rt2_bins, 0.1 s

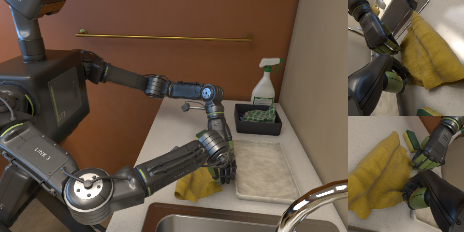R 591 -66 934, 19 -2 -98, 9 100 -1, 0, tips 14 46 121, 21 56 124, 4 53 123, -12 52 122, -28 54 109. L 589 67 934, 20 2 -98, -8 100 0, 0, tips 17 -43 122, 21 -58 126, 4 -58 124, -12 -54 121, -27 -56 109. Base. Camera 538 -699 1483, -12 88 -46, 99 14 0

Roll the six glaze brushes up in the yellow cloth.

0 125 128 132 127 121 128 255 128 128 128 128 128 128 128 128 128 128 128 128 128 128 128 125 128 132 128 121 128 255 128 127 127 128 129 128 128 129 128 128 128 128 128 129 128 128 128 128
